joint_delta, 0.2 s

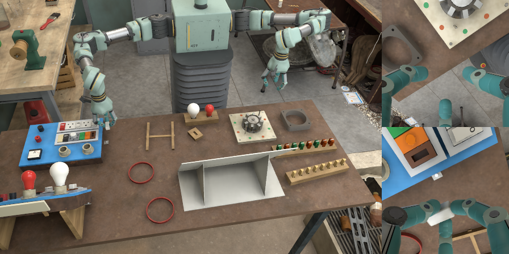R joints 97 72 -97 90 -122 109 40, 459 -494 923, 0 1 -100, -55 83 1, 17, tips 0 -16 147, 13 8 146, -15 9 147. L joints 114 60 -102 122 -112 113 -72, 392 291 1005, -1 1 -100, -10 -100 -1, 50, tips 0 33 147, 29 -16 147, -28 -16 146. Torso joints 323. Base. Camera 1438 -266 1903, -67 11 -73, 15 99 1

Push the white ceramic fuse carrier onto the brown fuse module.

R494516492394499490413485t500510495i492496496m511491493 L500500500500500500500499t500500500i499500500m500500501 B500500500
